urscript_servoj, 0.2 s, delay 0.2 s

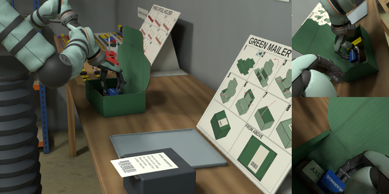R joints 42 16 -62 100 41 -101 95, 414 37 46, 1 0 -100, 98 21 0, 26, tips 13 19 104, 18 57 106, 4 58 105. L joints 1 43 -8 141 81 -92 22, 319 193 148, 10 -5 -99, -65 76 -10, 40, tips 13 -13 104, 18 -65 105, 4 -66 106. Torso joints 349. Base. Camera 284 -1376 446, 16 94 -29, 99 -17 0
servoj([0.7363, 0.2753, -1.0789, 1.7526, 0.7125, -1.7656, 1.6601]) # right
rq_move(174) # right
set_thumb([0.013, 0.019, 0.104]) # right
set_index([0.018, 0.057, 0.106]) # right
set_middle([0.004, 0.058, 0.105]) # right
servoj([0.0216, 0.7575, -0.1316, 2.4691, 1.4184, -1.6128, 0.3816]) # left
rq_move(128) # left
set_thumb([0.013, -0.013, 0.104]) # left
set_index([0.018, -0.065, 0.105]) # left
set_middle([0.004, -0.066, 0.106]) # left
set_torso([0.349])
set_base([0.000, 0.000, 0.0000])

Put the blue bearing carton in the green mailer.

rq_move(144) # right
set_thumb([0.012, 0.014, 0.105]) # right
set_index([0.018, 0.063, 0.106]) # right
set_middle([0.003, 0.064, 0.106]) # right
set_thumb([0.013, -0.012, 0.104]) # left
set_index([0.017, -0.065, 0.105]) # left
set_middle([0.004, -0.066, 0.105]) # left
